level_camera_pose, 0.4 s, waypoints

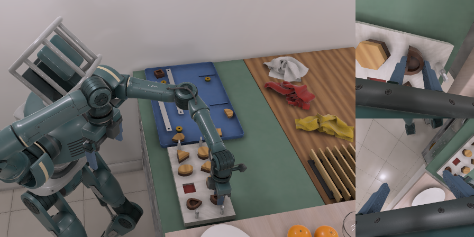R -195 796 728, 0 100 0, 47 0 88, 110. L 157 1187 850, 0 100 0, 18 0 -98, 32. Base. Camera 1239, 0 68 73, 100 0 0
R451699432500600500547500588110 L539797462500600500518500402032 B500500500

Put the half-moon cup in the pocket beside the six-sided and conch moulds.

L539799463500600500518500402022
